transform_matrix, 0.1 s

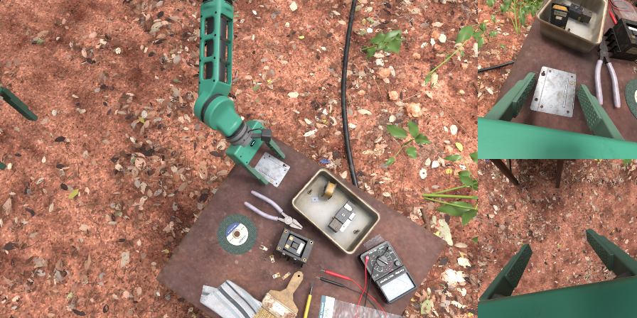R 215 -240 295, 24 14 -96, 82 -55 12, 104. L 347 281 13, 57 48 -67, 64 -77 0, 79. Base. Camera 597 112 943, -31 9 -95, 29 96 0
right matrix: 0.514 0.824 0.236 0.215 0.821 -0.553 0.140 -0.240 0.246 0.122 -0.962 0.295; gripper: 0.104
left matrix: 0.513 0.641 0.571 0.347 0.428 -0.767 0.477 0.281 0.744 0.000 -0.668 0.013; gripper: 0.079
base: 0.000 0.000 0.000

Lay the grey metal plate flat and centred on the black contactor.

right matrix: 0.515 0.824 0.236 0.215 0.821 -0.553 0.140 -0.240 0.246 0.122 -0.962 0.295
left matrix: 0.514 0.641 0.570 0.346 0.429 -0.767 0.477 0.281 0.743 0.000 -0.669 0.011; gripper: 0.067
